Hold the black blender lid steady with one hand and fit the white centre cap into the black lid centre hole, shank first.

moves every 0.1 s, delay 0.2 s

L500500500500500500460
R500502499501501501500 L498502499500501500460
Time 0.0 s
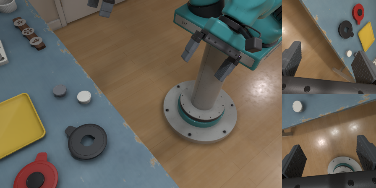C553 R461629442466586461447517583094 L539609353451575456413454517094

R501504497502502501500 L494504498500503500460
R502510493505504503500 L487509496499508499460
R503515489507507506500 L479514493498512499460
R503520486508510509500 L474518491498515499460
R503521484507511512500 L470520490498517499460
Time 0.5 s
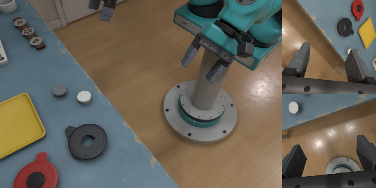C553 R462633439460586469452509587094 L533613351448575460415455527058

R504522482504510514500 L470520490498518499460
R504521482500509515500 L470520491498518500461
R503520482497508516500 L471519490497518501500
R503520482494507516500 L471519490497518501500
R504519482491505514500 L471518490496518502500
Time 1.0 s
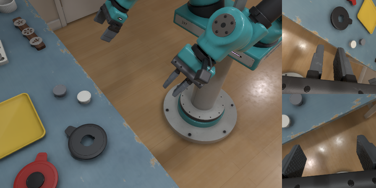C553 R464644430436575483468494595094 L518624346439575475427458553017

R504519482489504513500 L470518490496518502500
R504517483487503512500 L470518490496517503500
R503516484486502511500 L470519489495517503500
R503515485485501510500 L471519490495517503500
R503515485484500508500 L471518490495516503500
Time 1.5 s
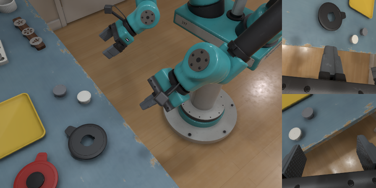C553 R466655420417550475477509597094 L500636340430571493453462580000

R503513486484499507500 L471518490494517504500
R503511488485499506500 L471519490493517504500
R503509491488499504500 L472519490493516504500
R501506495492499502500 L473519490493516503500
L473519490492516503500
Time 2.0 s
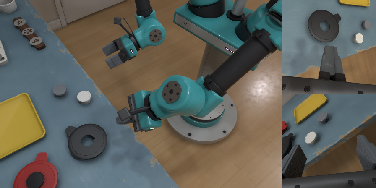C553 R468661413412531463474533591094 L484646335426567508484470594000

R500501499499500500500 L474518491491515504500
L474518491491515504500
R500500500 L474518490490514504500
L476517491490513504500
L478515492491512503500
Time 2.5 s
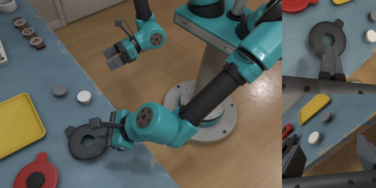C553 R468662412412529462473536589094 L471656330426565519511485598000

L483512493492509503500
L489507496495505502500
L495503498498502501500
hold
hold
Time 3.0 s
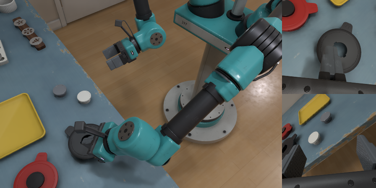C553 R468662412412529462473536589094 L462662326427564522528499596000

hold
R499500499502499499500 L500506499499502500500
R498501497505497498500 L500513498499504500500
R497502495508495496500 L500520498500505500500
R496502493511493495500 L500521498500505500500
R495502492513491494500 L500518499500504500500
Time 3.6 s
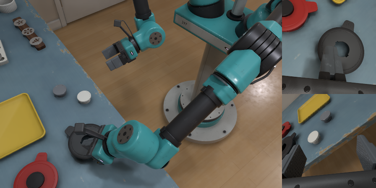C553 R467662411414533461471532590094 L462666326428565524532500595000

R494503492514490493500 L499512500
R494502491513489493500 L499507500
R495502491513488493500 L500505500
R495503491512487493500 L500502500
R495502491511486493500
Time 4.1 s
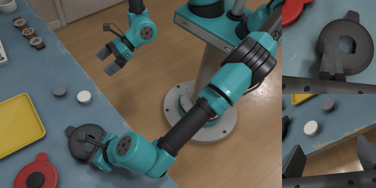C553 R465664407425551457459515590094 L462673325429565528537500593000

R495502492510485494500
R495502491510485494500
R495502491509485494500
R495501491508484494500
R495501492507483495500
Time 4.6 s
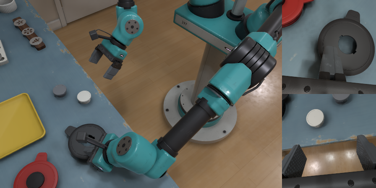C553 R462665401447570452435502576094 L462673325429564528537500593000

R495501491506482495500
R495502491505482495500
R495501491504483495500
R495501492503482496500
R496501491502482496500
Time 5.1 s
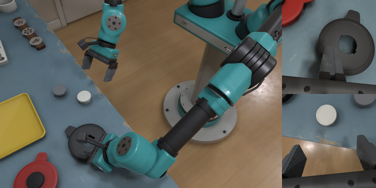C553 R459666397468579448415501553094 L462673325429564528537500593000

R496501492501482496500
R495500491500481497500
R495500491499481497500
R496500491499482497500
R495500492498482497500
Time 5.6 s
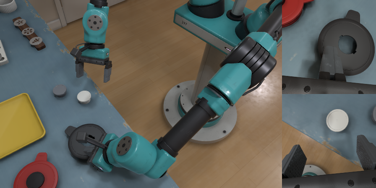C553 R457667393493583445402506521094 L462673325429564528537500593000

R495500492497481498500
R496500492496482498500
R496499492495482498500
R496500493495482498500
R496500493494482498500
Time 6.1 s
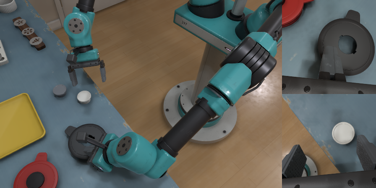C553 R455666388519580443402511482094 L462673325429564528537500593000

R496500493493482499500
R496500493493483499500
R496500493493484499500
R496500493492483500500
R496500494491484500500
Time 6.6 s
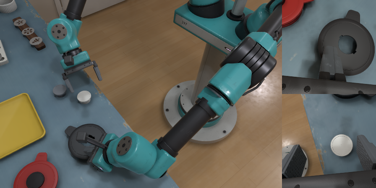C553 R453666384539573444413509452094 L462673325429564528537500593000

R496500495492487500500
R497500496494491500500
R499500497497494500500
hold
R500500499
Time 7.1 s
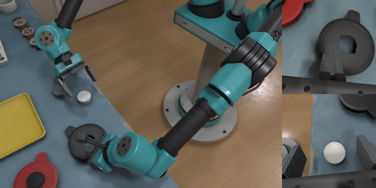C553 R451666381553565446429501430094 L462673325429564528537500593000

hold
R500500500499500500500
R500500500
hold
R500501499500500500474
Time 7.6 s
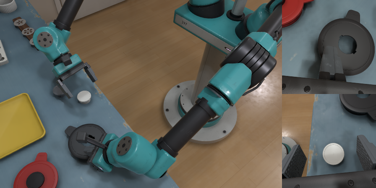C553 R451666381555564446430500428094 L462673325429564528537500593000

R500505498
R501509497
R501513497
R500515498
R500513499
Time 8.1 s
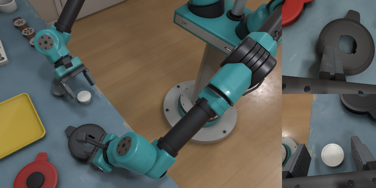C553 R451670380555564446430500428068 L462673325429564528537500593000

R500510499
hold
hold
hold
hold
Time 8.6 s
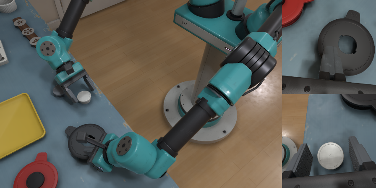C553 R451674380555564446430500428068 L462673325429564528537500593000

R500500500500500500460
R500500500500500500460
R500500500500500500460
R500500500500500500460
R500500500500500500490
R500500500500500500490
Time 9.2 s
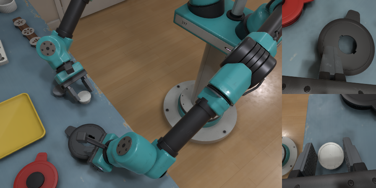C553 R451674380555564446430500428049 L462673325429564528537500593000

R500497500500500500490
R500491500
R500481497500502500500
R501470491500506499500
R504472478501510500500
R507484462500513500500
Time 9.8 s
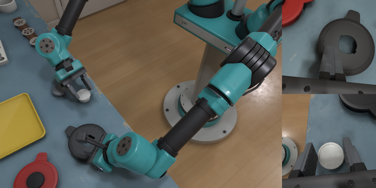C553 R451670379554564446429500429049 L462673325429564528537500593000

R509495450500514500500
R509500447500515500500
R509501449499514500500
R509501451499514500500 L500502500
R508501454500513500500
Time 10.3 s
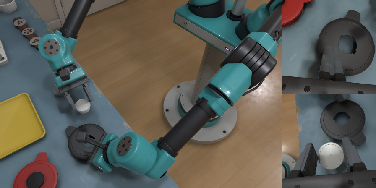C553 R455662358540564435415501448049 L462673325429564528537500593000

R506503462500510501500
R504506474500507501500
R503509485 L500502501
R500509494
R500507498
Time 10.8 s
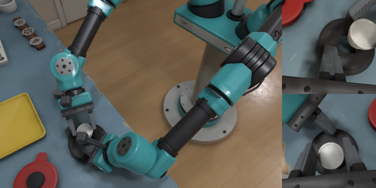C553 R459663336526565428406500466049 L462673325429564528537500593000

hold
hold
hold
R500505500500501500500
R500508500
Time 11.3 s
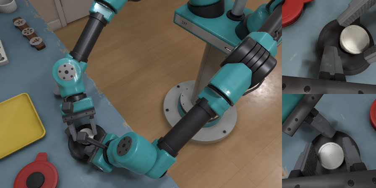C553 R459666335526565428406500467049 L462673325429564528537500593000

R500509500
R500508500
R500506500
hold
hold
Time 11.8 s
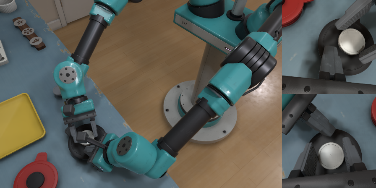C553 R459670335525565428406500467049 L462673325429564528537500593000

hold
R500502500
R500505500
R500506500
R500505500
R499504500
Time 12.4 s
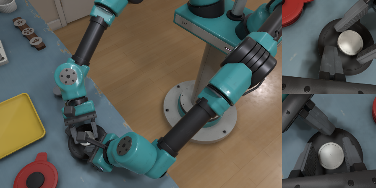C553 R460671335525565428406500467049 L462673325429564528537500593000

R499504500
R500502500
hold
hold
R500502500500502500500
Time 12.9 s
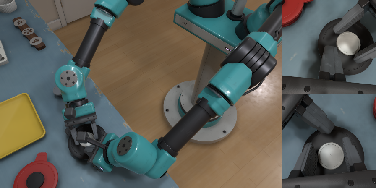C553 R459673335525564428405500467049 L462673325429564528537500593000

R500502500500504500500
R500502500500505499500
R500502500501507499500
R500502500501506500500
R500501500500504500500
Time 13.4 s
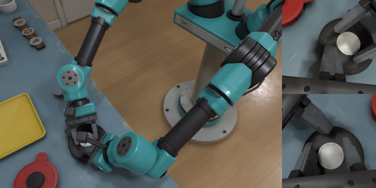C553 R459673335521564426404500472049 L462673325429564528537500593000

R500500500
R500498500500501500500
hold
hold
hold
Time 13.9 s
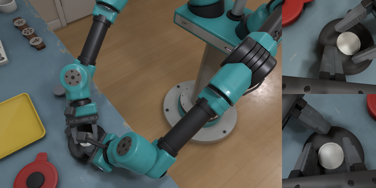C553 R459672335516564425402500479049 L462673325429564528537500593000

hold
R500500500
R500501500
R500502500
R500503500
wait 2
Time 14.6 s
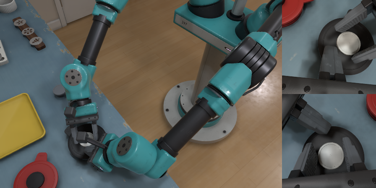C553 R459673335516564425402500479049 L462673325429564528537500593000

R501502500501500500515
hold
hold
hold
hold
hold
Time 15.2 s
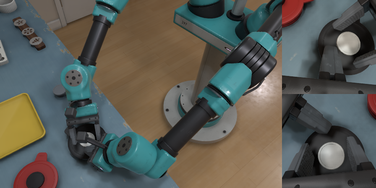C553 R459673335516565425402500479064 L462673325429564528537500593000

R500497500 L500499500
R500492500 L500494500
R500485502 L503486500
R501477508 L508477500
R502473518 L517473500
R504473530 L529472500
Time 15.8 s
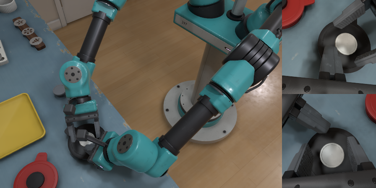C553 R459667336516565425402500479064 L464668325429564528536500593000

R504477534 L534476499
R504479532 L532479499
R503485525 L524485499
R503490516 L515490500
R501496509 L508495500
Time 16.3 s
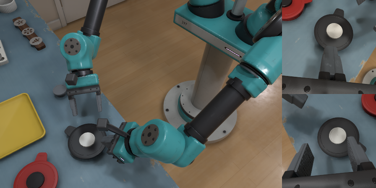C553 R461654352516564425402500479064 L479655325429564527536501593000

L504497499
hold
R500500500
hold
hold
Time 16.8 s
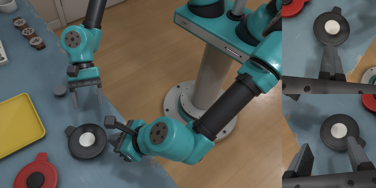C553 R461653354516565425402500479064 L482654325429565528536500593000

hold
hold
hold
hold
hold
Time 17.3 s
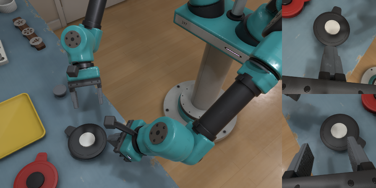C553 R461653354516565425402500479064 L482654325429565528537500593000

done
